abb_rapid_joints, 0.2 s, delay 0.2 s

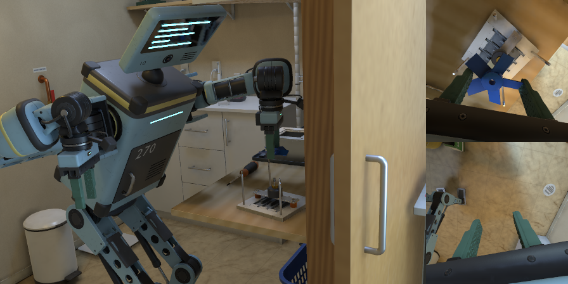R joints 127 103 -72 129 105 -109 5, 290 -473 172, 0 0 -100, 39 -92 0, 50. L joints 132 12 -87 80 -80 97 -97, 535 17 169, 0 1 -100, 25 -97 -1, 74. Torso joints 355. Base. Camera 1072 -1133 542, -52 81 -26, 85 52 -7
T_ROB_R: MoveAbsJ [127.2,103.4,-72.0,129.2,104.8,-109.5,5.1], vmax, fine, tool0;
T_ROB_R: g_MoveTo 50.4;
T_ROB_L: MoveAbsJ [132.4,11.6,-87.3,79.5,-79.6,97.4,-96.7], vmax, fine, tool0;
T_ROB_L: g_MoveTo 73.5;
Set_torso [355.2];
Set_base [0.0,0.0,0.0];

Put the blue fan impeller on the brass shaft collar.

T_ROB_R: MoveAbsJ [127.1,103.3,-72.1,129.1,104.7,-109.5,5.1], vmax, fine, tool0;
T_ROB_L: MoveAbsJ [132.3,11.6,-87.3,79.3,-79.6,97.4,-96.9], vmax, fine, tool0;
T_ROB_L: g_MoveTo 33.6;
Set_base [1.6,-0.2,-0.7];
